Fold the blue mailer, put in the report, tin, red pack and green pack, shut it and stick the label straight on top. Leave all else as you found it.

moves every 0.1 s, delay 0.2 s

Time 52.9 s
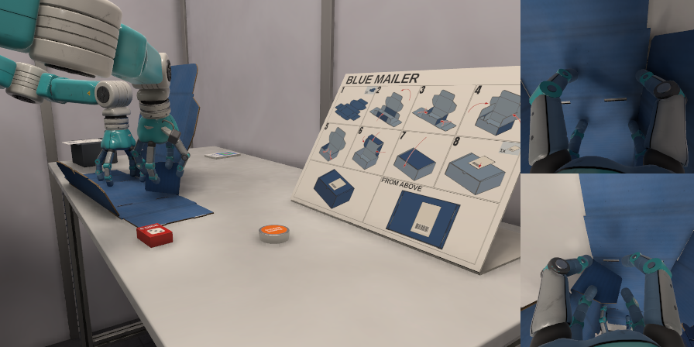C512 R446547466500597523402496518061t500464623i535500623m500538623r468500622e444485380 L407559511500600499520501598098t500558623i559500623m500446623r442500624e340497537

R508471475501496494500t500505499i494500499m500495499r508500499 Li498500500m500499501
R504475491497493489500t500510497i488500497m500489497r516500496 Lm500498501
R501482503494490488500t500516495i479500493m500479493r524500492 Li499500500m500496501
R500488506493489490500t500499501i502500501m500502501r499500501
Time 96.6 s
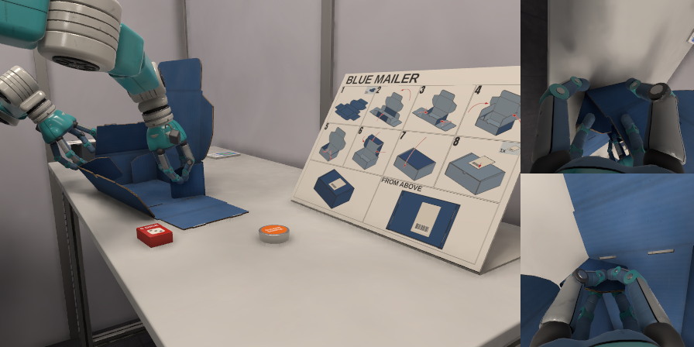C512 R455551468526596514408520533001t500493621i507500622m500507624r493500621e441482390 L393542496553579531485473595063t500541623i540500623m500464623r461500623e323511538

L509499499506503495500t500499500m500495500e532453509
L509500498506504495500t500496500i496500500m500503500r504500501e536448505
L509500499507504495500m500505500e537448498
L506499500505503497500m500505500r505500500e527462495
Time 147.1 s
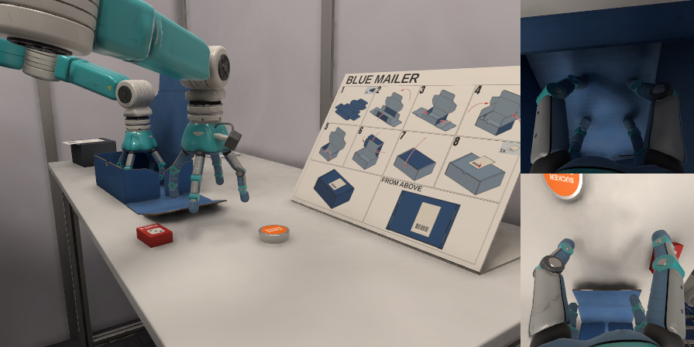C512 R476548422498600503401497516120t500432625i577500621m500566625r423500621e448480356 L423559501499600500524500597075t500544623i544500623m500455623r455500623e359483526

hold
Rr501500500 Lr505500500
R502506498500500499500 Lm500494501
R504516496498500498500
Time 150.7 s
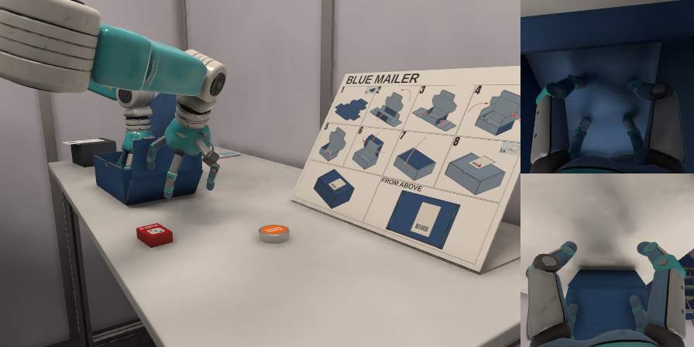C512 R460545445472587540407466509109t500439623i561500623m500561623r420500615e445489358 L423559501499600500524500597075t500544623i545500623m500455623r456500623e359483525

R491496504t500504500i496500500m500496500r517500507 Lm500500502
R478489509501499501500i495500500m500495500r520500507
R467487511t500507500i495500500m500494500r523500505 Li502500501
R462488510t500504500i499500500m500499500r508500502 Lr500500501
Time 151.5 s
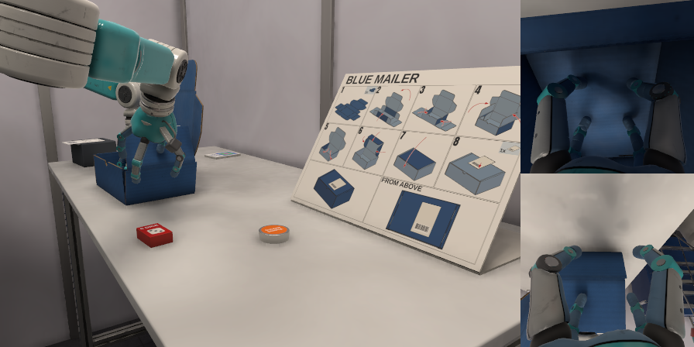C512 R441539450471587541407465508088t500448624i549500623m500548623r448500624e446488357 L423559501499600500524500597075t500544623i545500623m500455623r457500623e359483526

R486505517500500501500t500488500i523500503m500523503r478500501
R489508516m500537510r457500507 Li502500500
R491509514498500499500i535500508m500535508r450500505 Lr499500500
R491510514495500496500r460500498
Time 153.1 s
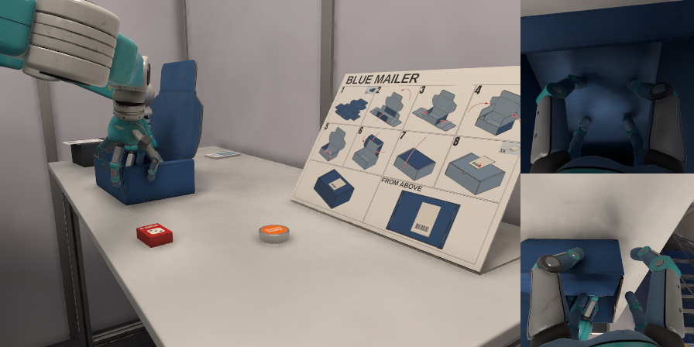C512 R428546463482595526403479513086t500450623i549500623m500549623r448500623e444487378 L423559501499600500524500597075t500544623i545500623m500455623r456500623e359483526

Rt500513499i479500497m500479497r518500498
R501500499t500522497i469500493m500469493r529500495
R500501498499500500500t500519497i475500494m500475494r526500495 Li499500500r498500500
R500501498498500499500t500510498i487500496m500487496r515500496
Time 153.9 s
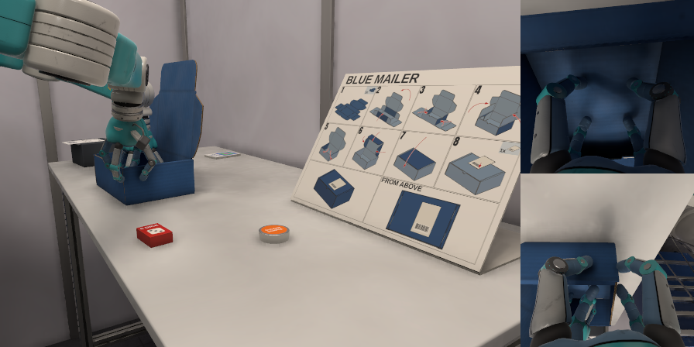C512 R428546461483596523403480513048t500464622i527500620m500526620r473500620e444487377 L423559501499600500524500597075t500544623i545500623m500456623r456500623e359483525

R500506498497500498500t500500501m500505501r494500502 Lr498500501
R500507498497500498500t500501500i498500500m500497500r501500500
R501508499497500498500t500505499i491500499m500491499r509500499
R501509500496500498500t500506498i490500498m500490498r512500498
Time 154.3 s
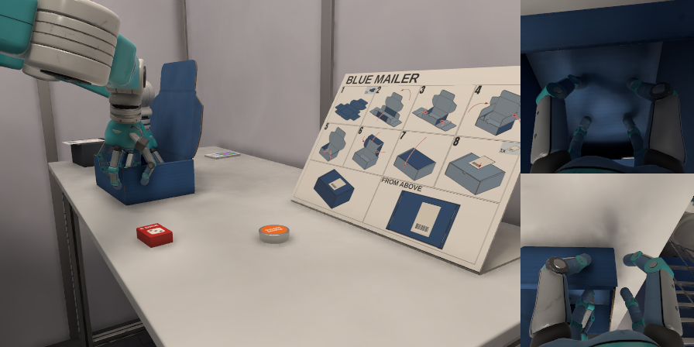C512 R428549460487597519402484514062t500462623i538500623m500537623r460500623e444487379 L423559501499600500524500597075t500544623i545500623m500456623r456500623e359483525

R500510499495500497500t500505499i493500499 Li498500501
R499511498495501497500
R500512498494501496500r506500499 Lm500503501
R500509499495500496500i499500500m500499500r505500499
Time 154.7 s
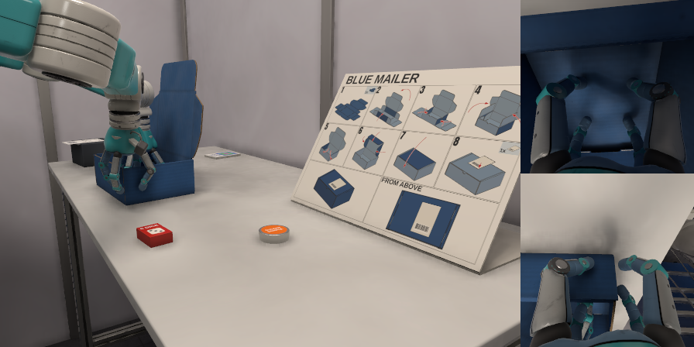C512 R428553460490598514402488514048t500467622i529500621m500528621r466500622e443487381 L423559501499600500524500597075t500544623i545500623m500456623r456500623e359483526

R501505499497500498500t500506499i493500499m500493499r510500498
R502502498498500499500t500507499i492500498m500492498r511500498
R502500497t500507499i491500498m500491498r512500498
R501499497499500500500t500507499i491500498m500491498r514500497
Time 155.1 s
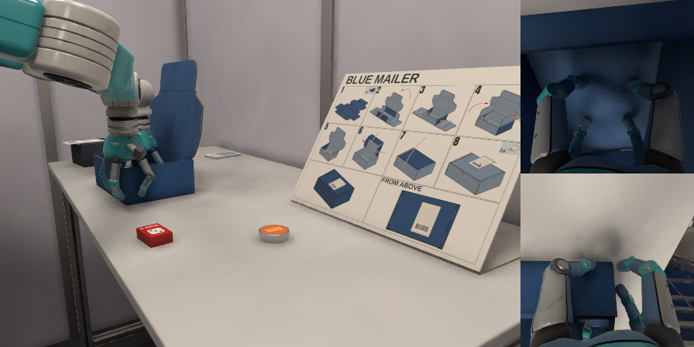C512 R428556459494600508401493515037t500472621i524500621m500523620r471500621e442488385 L423559501499600500524500597074t500544623i545500623m500456623r456500623e359483525

R502499496498500499500t500507498i491500497m500491497r516500495
R503500496t500507498i491500497m500490497r519500494
R503500496t500506498i492500497r521500492
R504500495i491500496m500490496r523500491
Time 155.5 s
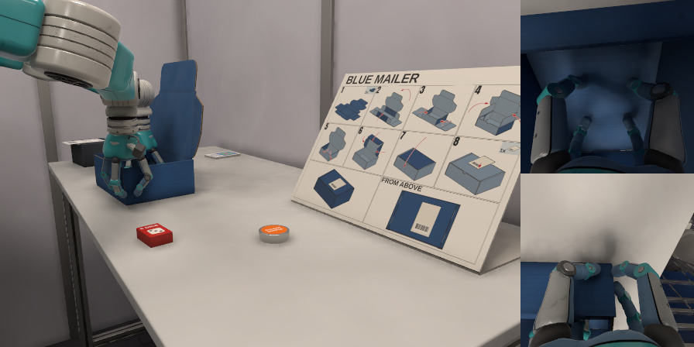C512 R428556458495600507401494515025t500479620i517500619m500517619r471500623e442488385 L423559501499600500524500597074t500544623i545500623m500456623r456500623e359483525

R505501495t500505498i491500496m500490495r525500490
Rt500506497i490500495m500489494r527500488 Li497500500
Rt500507497i489500495m499488494r528500488 Lr497500500
Ri488500494m499487493r529500487
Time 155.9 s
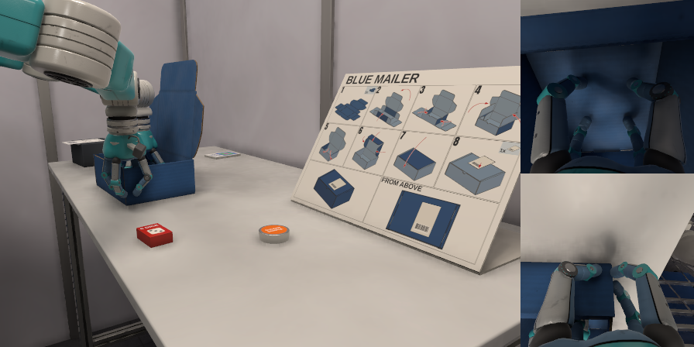C512 R428556458495600507401494514021t500481620i515500619m500515619r470500623e442487384 L423559501499600500524500597074t500544623i544500623m500456623r456500623e359483525

Rt500508496i488500493m499487492r530500485
Rt500509496i487500493m499486492r531500485
Ri486500492m499485492r533500484
R505500497t500510495i485500491m499484490r534500482 Lr498500501
Rt500511495i484500491m498483490
R505500497498502499500t500512494i484500490m498484490r535500481
Rt500513493m498483489r536500480
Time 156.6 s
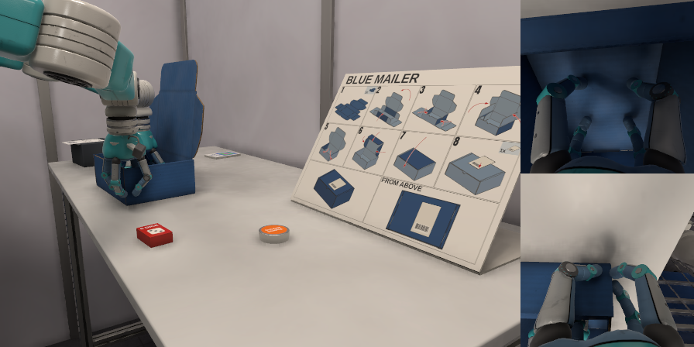C512 R428556458495600507401494514019t500481620i513500619m500513619r471500623e442487384 L423559501499600500523500597074t500544623i544500623m500456623r455500623e359483525

Ri484500489m498483488r537500478
Rt500514492i483500488m498482487r537500477 Li499500500
Rt500515492i483500488m498483488r535500478 Lr499500500
R503499501t500516492i483500489m500482489r521500488
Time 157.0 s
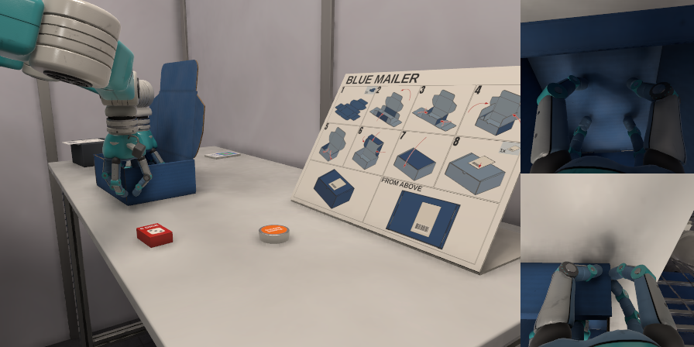C512 R428556457496600507401495515017t500482620i512500618m500511618r474500622e442487384 L423559501500600500523500597074t500544623i543500623m500456623r455500623e359483525

R502499501500500500500t500516491i482500488m500481488r522500487 Li500500501r500500501
Rt500517490i481500486m500480486r523500485 L496508501t500498500i497500501m500504500r502500500
Rt500517489i480500484m500479484r524500483 L496495501t500497500i496500500r504500500
Rt500518488i479500483m500478483r525500482 L496478501t500491499i486500498m500514498r514500498
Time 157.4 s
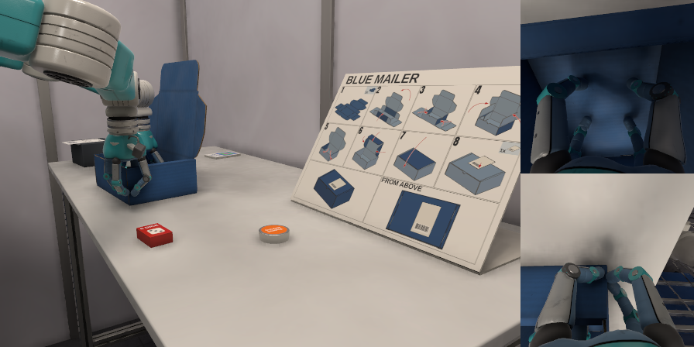C512 R429556457496600506401495516008t500486619i507500616m500507616r489500617e442487384 L424559501500600500523500597074t500544623i543500623m500456623r455500623e359483525

L498461499t500481496i474500493m500526493r528500493
L498455498t500475492i466500487m500534487r535500487
L498456498t500502502i504500502m500497502r498500502
L498458498t500507504i513500506m500488506r489500506
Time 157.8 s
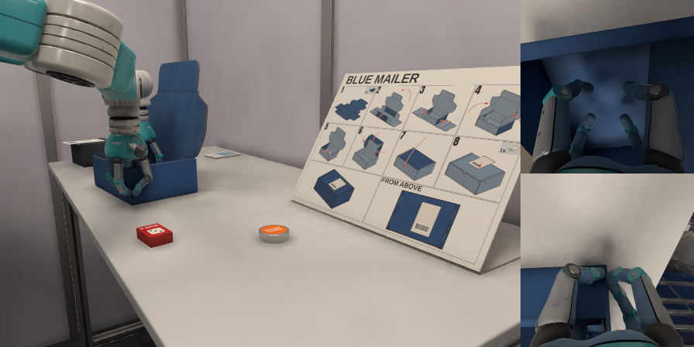C512 R429556457496600506401495516007t500486619i506500616m500507616r489500618e442487384 L423551501499600501524499597050t500533622i529500621m500470621r468500621e359478528

L502471495498500498500
L507487490496499496500t500500501i502500502m500498502r499500502
L510495488495498495500t500498500i497500500m500503500r503500500
L512497487495498494500t500490497i485500495m500515495r515500495
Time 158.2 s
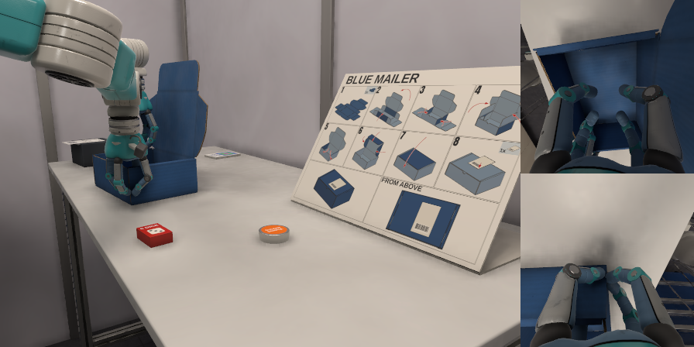C512 R429556457496600506401495516007t500486619i506500616m500507617r489500618e442487384 L423535500500600500524500597046t500531623i529500623m500471623r471500623e358469531

L512497487495498494500t500495500i496500500m500504500r505500500
L511497487495499494500t500497501i498500501m500502501r503500501
L510497486495499494500t500499501i500500502m500500502r501500502
L511497486495498494500t500496501i497500501m500503501r503500501
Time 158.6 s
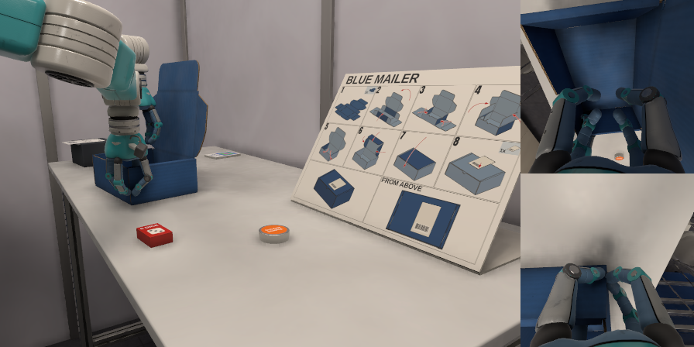C512 R429556457496600506401495516007t500486619i506500616m500507617r489500618e442487384 L428533494508599493521505598031t500524622i521500621m500480621r479500621e359470530

L511497487494498494500t500496500i496500500m500504500r505500500
L511497487494498494500t500494500i495500500m500505500r505500500
L510497487495499494500t500495500i495500500m500505500r505500500
L510496487496499494500t500493500i495500500m500505500r505500500
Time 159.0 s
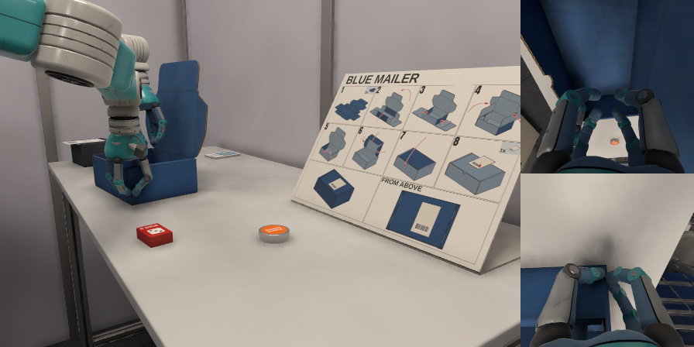C512 R429556457496600506401495516007t500486619i506500616m500507617r489500618e442487384 L433533488517597486520511597028t500521623i520500623m500480623r481500623e359472529

L513498486496498494500i495500500m500505500r505500500
L516502483495498495500t500495500i495500500m500505500r506500500
L521507479496499496500t500495500i495500500m500505500
L524511476498500497500t500496498i494500497m500506497r507500497
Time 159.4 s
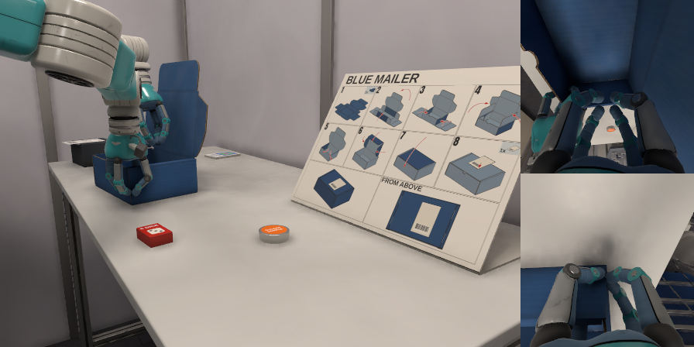C512 R429556457496600506401495516007t500486619i506500616m500507617r489500618e442487384 L439532483526594480519516597015t500514623i514500623m500486623r486500623e360474527

L518508483t500489494i484500491m500516491r517500490
L507502493t500499499i498500499m500502499r503500499
Lt500497499i495500498m500505498r506500497
Lt500499500i499500500m500502499r503500499
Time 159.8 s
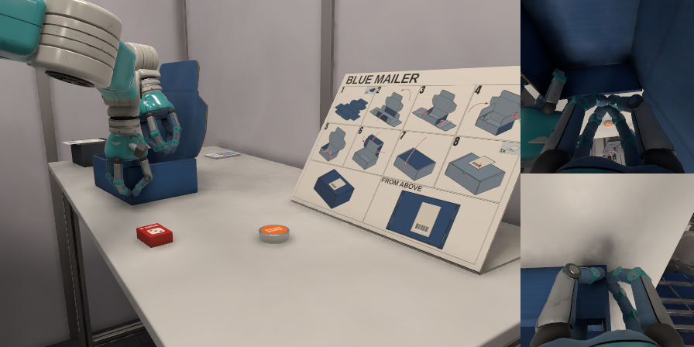C512 R429556457496600506401495516007t500487619i506500616m500507617r489500618e442487384 L448536474530592476519519596002t500508621i507500621m500492621r494500622e366478517

L499499500i498500499
L500503501500498500500
L501507502500496500500m500503499
L501509501500497500500
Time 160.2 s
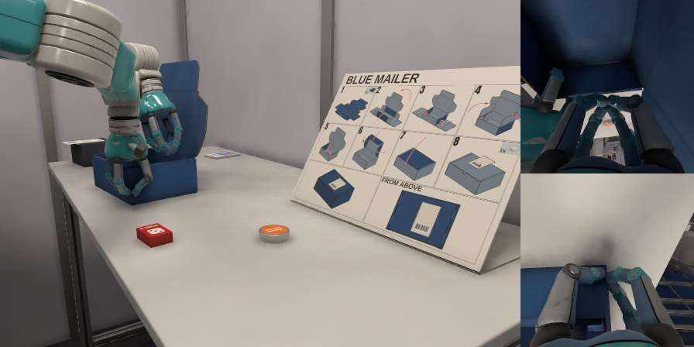C512 R429556457496600506401495516007t500486619i506500616m500507617r489500618e442487384 L448536474530592476518519596003t500509622i508500622m500492622r493500622e366478517

L500509500
L500508499
L500506499
L500507500
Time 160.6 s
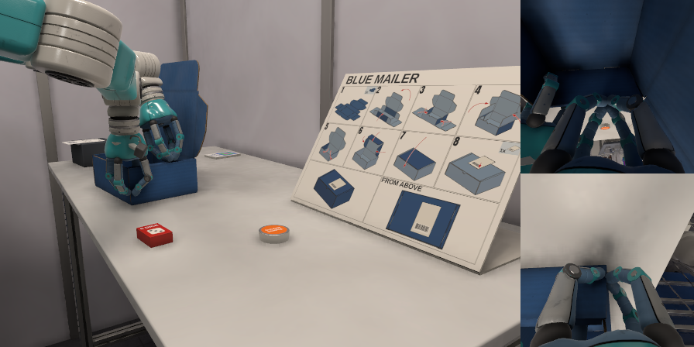C512 R429556457496600506401495516007t500486619i506500616m500507617r489500618e442487384 L448540474531592477515519597003t500509622i508500622m500492622r493500622e366480516

Rt500517489m500479482r525500480 L500509500
hold
L499509500
hold
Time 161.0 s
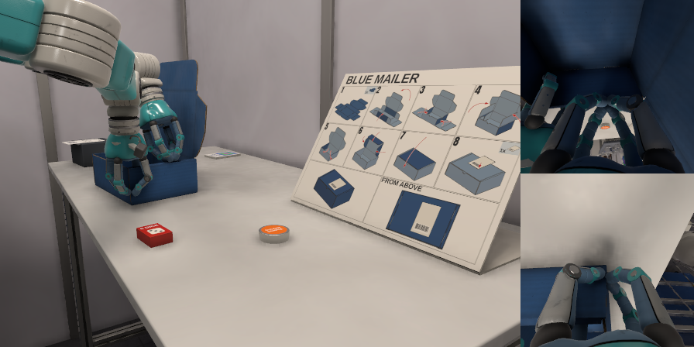C512 R429556457496600506401495516007t500486619i506500616m500506617r489500618e442487384 L449540474532592477515519597003t500509622i508500621m500492622r493500622e366480516

hold
Rt500515491i483500487m500481485r523500484 L499511501
Rt500509495i490500493m500488491r516500490 L498512502
Rt500505497i495500496m499493495r511500494
Rt500503499i498500499m500497498r507500496
Rt500501500i501500501m500499500r504500498
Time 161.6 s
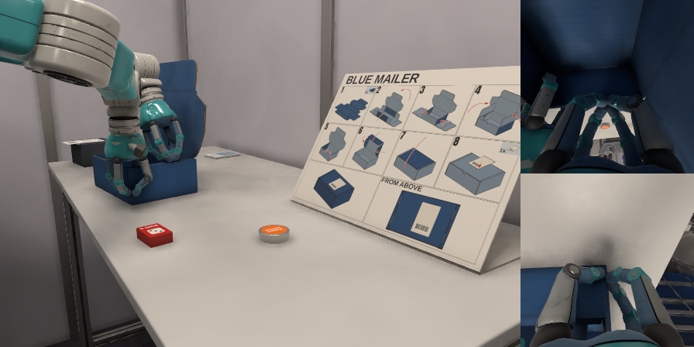C512 R429556457496600506401495516008t500486619i506500616m500507617r489500618e442487384 L448540474532592476515520597004t500509622i508500621m500491621r493500622e366480516

Rt500500501i503500501m500501501r502500499
Ri503500501m500503501r501500500
Rt500499500i503500501m500503501r500500501
Rt500502499i500500501m500500501r503500500
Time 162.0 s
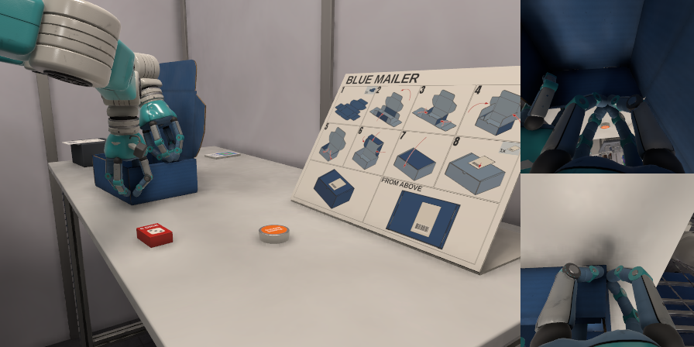C512 R429556457496600506401495516011t500484620i509500617m500508618r488500618e442487384 L448540474532592476515520597004t500509622i508500621m500491621r493500622e366480516

Rt500502500i500500501r503500500
Ri500500501m500499501
Ri500500501
Rt500505498i496500498m500496498r507500497
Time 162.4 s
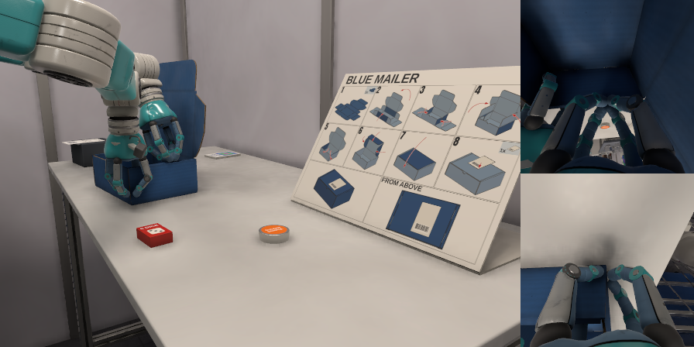C512 R429556457496600506401495516012t500484621i510500619m500509619r487500620e442487384 L448540474532592476515520597004t500509622i508500621m500491621r493500622e366480516

Rt500513493i484500490m500485490r518500489 L499505501
Rt500522486i474500480m500475480r529500478 L500497500
Rt500522485i475500480m500475479r530500476 L500487499
Ri477500480m500475479 L497477500501501500500
Rt500520486 L484478508502507501500t500501500i501500500m500500499r500500499
R500499500 L471485516503513503500t500503500i503500501m500497500r496500500
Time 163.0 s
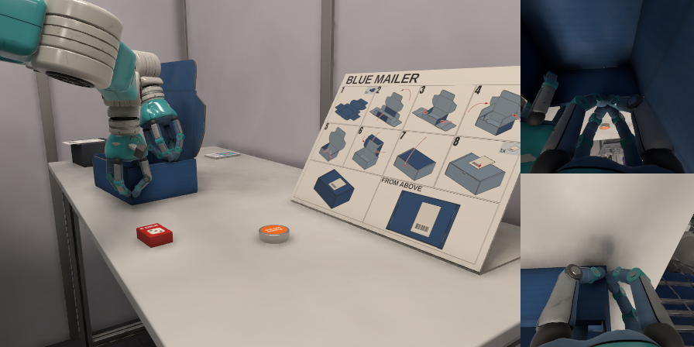C512 R429556457496600506401495516006t500487620i505500617m500506618r489500619e442487384 L449537474531592477515519597003t500509622i508500622m500492622r493500622e366477517

R501499498500501500500r530500475 L464489521504516504500t500513501i514500502m500486501r485500501
R503499496500502500500 L463489521504517504500t500505501i506500501m500494501r493500501
R505499493500504500500t500518488i479500483m500478482r527500479 L465489522503517503500t500510501i511500501m500489501r488500501
R506499491500506500500t500513493i486500490m500484489r521500486 L468491525503516502500t500503500i504500500m500496500r495500500
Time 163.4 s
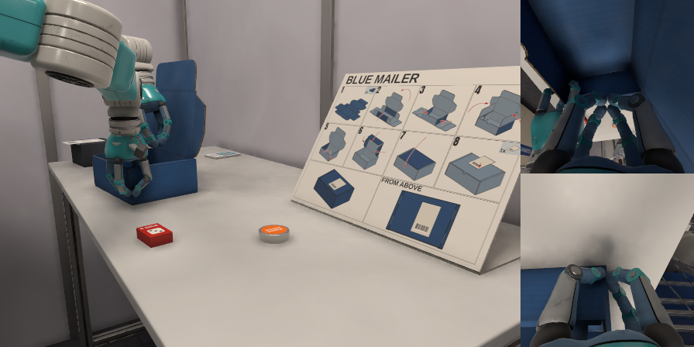C512 R430556457496600506401495516006t500487620i505500617m500506618r489500619e442487383 L438532480524594477530516594012t500513623i512500622m500488622r488500622e361474526

R507499491500506500500t500515491i483500487m500481486r524500483 L472494532503515500500t500511500i512500500m500489500r488500500
R507499491500506500500t500518488i480500483m500478482r527500479 L477495539502514499500t500503500i504500500m500497500r497500500
R505499493500505500500t500517488i481500484m500479483r526500480 L479497546501514497500t500509500i510500500m500490500r491500500
R504499495500503499500t500518488i480500484m500478482r527500479 L480498550501514496500t500503500i504500500m500496500r497500500
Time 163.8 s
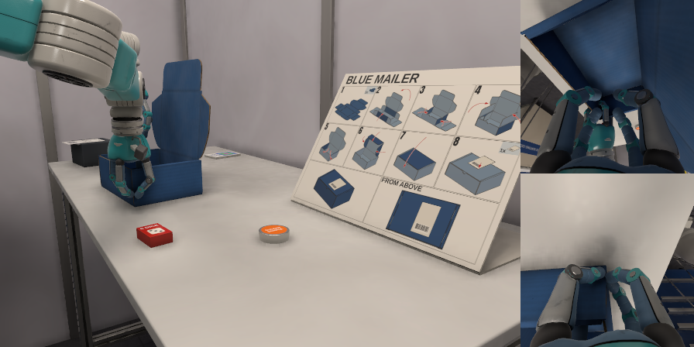C512 R432556453496600506403495523006t500487620i505500617m500506618r489500619e443487380 L424528492516596476551512585031t500523623i522500623m500478623r478500623e351472537

Rt500517489i481500485m500479483r526500480 L480498550501514495500t500510500i511500500m500489500r489500500
R500499499500501500500t500513493i486500490m500484489r521500486 L481498548501513496500t500503500i503500500m500497500r496500500
R499499499t500515490i483500486m500481485r524500482 L482498547501513496500t500510500i510500500m500490500r490500500
Rt500518488i480500484m500478482r527500479 L482498547501513495500t500503500i503500500m500497500r497500500
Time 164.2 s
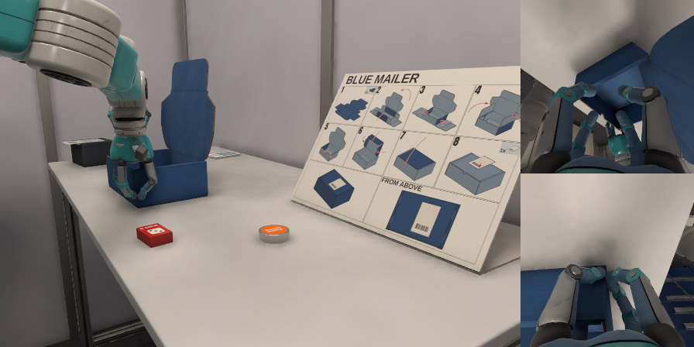C512 R434556451497600506404495528006t500487620i505500617m500506618r489500619e444487378 L415527515517595474570507571051t500532624i532500623m500468623r468500623e334471549

Rt500521485i477500480m500475478r530500475 L482498547501513495500t500510500i510500500m500489500r490500500
Rt500520486 L483499544501512496500t500516500i516500500m500483500r483500500
Rt500518488i480500483m500478481r527500478 L489498527501508498500t500522500i522500500m500477500r477500500
Rt500513493i486500490m500484489r521500486 Lm500483500
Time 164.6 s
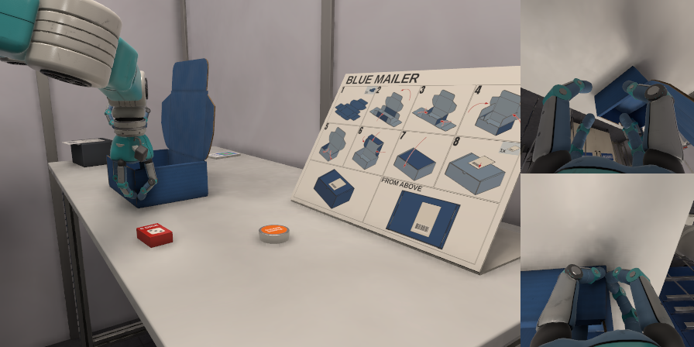C512 R434556451497600506404495529006t500487620i505500617m500506618r489500619e444487378 L408527533518594471581502558063t500539624i538500623m500462623r463500623e326471553

Lt500508499i510500499
hold
Rt500513492
Rm500484488
